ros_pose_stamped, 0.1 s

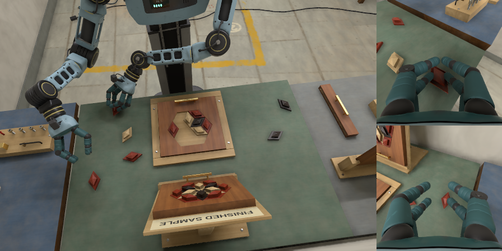R 545 -407 970, 77 28 -57, 34 -94 0, 32, tips 19 -24 131, 19 24 131, -19 24 131, -19 -24 131. L 302 -314 869, 45 -71 -55, -84 -54 1, 2, tips 19 11 129, 19 -7 127, -19 -18 131, -19 17 131. Base. Camera 910 -106 1653, -48 8 -87, 23 97 -4
right_pose: {position: {x: 0.5453, y: -0.4068, z: 0.9698}, orientation: {x: -0.873, y: -0.154, z: -0.455, w: 0.081}}
right_gripper: {position: 0.0317}
right_thumb: {thumb_x: 0.0186, thumb_y: -0.0238, thumb_z: 0.1310}
right_index: {index_x: 0.0186, index_y: 0.0241, index_z: 0.1314}
right_middle: {middle_x: -0.0186, middle_y: 0.0238, middle_z: 0.1312}
right_ring: {ring_x: -0.0186, ring_y: -0.0244, ring_z: 0.1311}
left_pose: {position: {x: 0.3023, y: -0.3136, z: 0.8687}, orientation: {x: 0.772, y: -0.422, z: 0.416, w: 0.231}}
left_gripper: {position: 0.0016}
left_thumb: {thumb_x: 0.0186, thumb_y: 0.0112, thumb_z: 0.1290}
left_index: {index_x: 0.0186, index_y: -0.0066, index_z: 0.1273}
left_middle: {middle_x: -0.0186, middle_y: -0.0184, middle_z: 0.1312}
left_ring: {ring_x: -0.0186, ring_y: 0.0174, ring_z: 0.1312}
base: {forward: 0.0000, left: 0.0000, turn_left: 0.000}

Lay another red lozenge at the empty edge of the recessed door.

right_pose: {position: {x: 0.5452, y: -0.4067, z: 0.9697}, orientation: {x: -0.873, y: -0.154, z: -0.455, w: 0.081}}
right_index: {index_x: 0.0186, index_y: 0.0242, index_z: 0.1313}
right_middle: {middle_x: -0.0186, middle_y: 0.0239, middle_z: 0.1312}
right_ring: {ring_x: -0.0186, ring_y: -0.0249, ring_z: 0.1311}
left_pose: {position: {x: 0.3017, y: -0.3135, z: 0.8832}, orientation: {x: 0.771, y: -0.421, z: 0.417, w: 0.231}}
left_gripper: {position: 0.0004}
left_thumb: {thumb_x: 0.0186, thumb_y: 0.0106, thumb_z: 0.1284}
left_index: {index_x: 0.0186, index_y: -0.0061, index_z: 0.1272}
left_middle: {middle_x: -0.0186, middle_y: -0.0045, middle_z: 0.1262}
left_ring: {ring_x: -0.0186, ring_y: 0.0033, ring_z: 0.1255}
base: {forward: 0.0001, left: 0.0001, turn_left: 0.000}
